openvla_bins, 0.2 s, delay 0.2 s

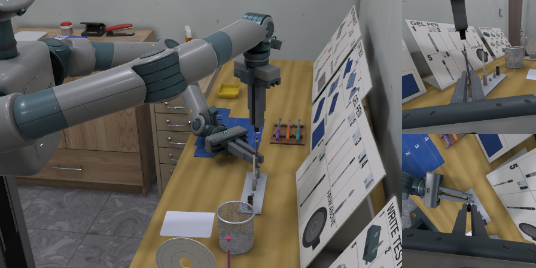R 151 -35 1459, 5 89 46, 63 33 -71, 11. L 157 71 1513, 56 36 -75, -83 28 -48, 10. Base. Camera 828, -4 -89 -46

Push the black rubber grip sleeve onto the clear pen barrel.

129 135 132 128 128 128 0 128 128 128 128 128 128 0 128 128 128
